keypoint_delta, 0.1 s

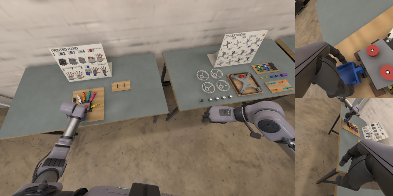R 330 545 96, 0 100 0, -98 0 20, 13, tips 15 27 124, 22 67 126, 5 44 74, -11 40 66, -27 38 59. L -544 800 176, 24 97 3, 94 -24 26, 34, tips 14 -11 124, 23 -75 125, 5 -44 67, -12 -41 59, -27 -39 54. Base. Camera 843, 0 92 39, 100 0 0

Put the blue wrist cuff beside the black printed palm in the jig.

R500500500505500499496500501t500500500i500500500m500500500r500500500l500500500 L521502503452515492478496499t502494501i500505499m500500500r500500500l500500500 B500500500
